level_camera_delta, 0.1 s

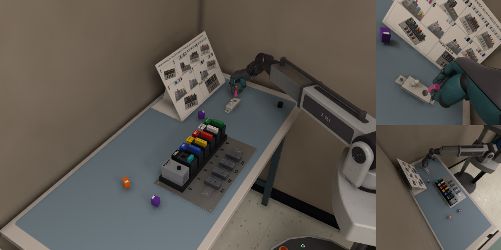R 258 1061 1507, -1 100 0, -83 -1 56, 10, tips 16 35 121, 23 61 122, 6 60 122, -8 29 65, -17 31 57. Base. Camera 1142, 1 65 76, 100 -1 0

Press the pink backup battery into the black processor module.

R491486490499504500490t499507498i500497499m499495498r500500499l501499501 B500500500
